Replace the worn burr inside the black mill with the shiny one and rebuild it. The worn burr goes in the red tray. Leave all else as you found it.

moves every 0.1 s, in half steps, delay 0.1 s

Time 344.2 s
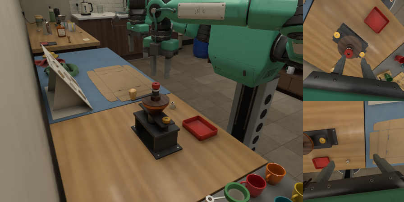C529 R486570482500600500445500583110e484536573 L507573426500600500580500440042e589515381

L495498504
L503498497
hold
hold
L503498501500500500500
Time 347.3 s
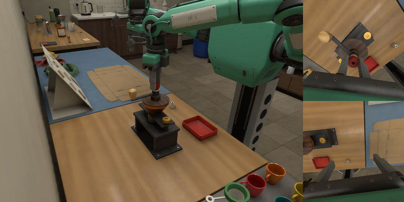C529 R486569482500600500445500583110e484536573 L505584426500600500525500597027e588505389

L512500502500384500500e499468529
L512500504500384500500e498484516
L510500504502382499500e497498508
L510500504503382501500e496504502
L511500506501382502500e496506500
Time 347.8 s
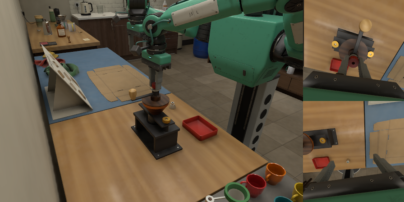C529 R486569482500600500445500583110e484536573 L505584425500600500426500567027e589500393

L509500507503382501500e496504500
L509500507503384501500e496504500
L507500508501384502500
L506500509501392502500
L506500509501432502500
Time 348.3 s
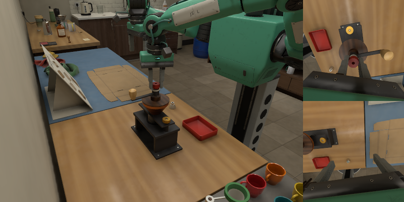C529 R487569482500600500445500583110e484536573 L506584425501600499406501465027e589497395

L505500507501474502500
hold
hold
L502500506501500502515
L503500503501508502500
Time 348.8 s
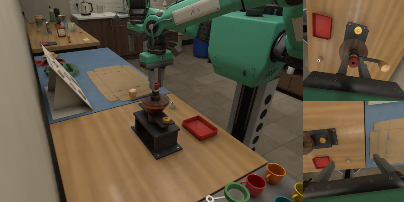C529 R487569482500600500445500583110e484536573 L506584425501600500415501447027e589497396

L503500503501550502500e496518484
L503498501501596502500
L501498497500616500500e494540468
L503500497500618500500
L502498499500618500500e494538474
